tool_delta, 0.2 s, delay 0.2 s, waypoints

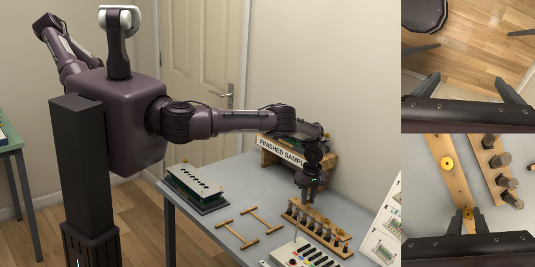R 415 893 1324, 0 100 0, -97 0 -24, 22. L -449 775 1740, 0 100 0, -77 0 64, 110. Base. Camera 1741, 0 42 91, 100 -1 0

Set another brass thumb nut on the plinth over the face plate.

R455565477500499500489 L500500500500500500500 B500500500
